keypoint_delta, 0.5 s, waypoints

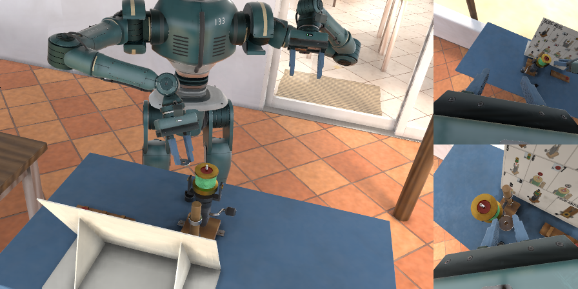R -28 732 1007, 28 82 -49, -88 1 -48, 29. L 306 535 1205, -4 70 -71, -100 1 6, 68. Base. Camera 970, 5 56 83, 100 -9 0

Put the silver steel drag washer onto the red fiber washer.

R544475499482500493535500519 L500500500500501500500501500 B500500500
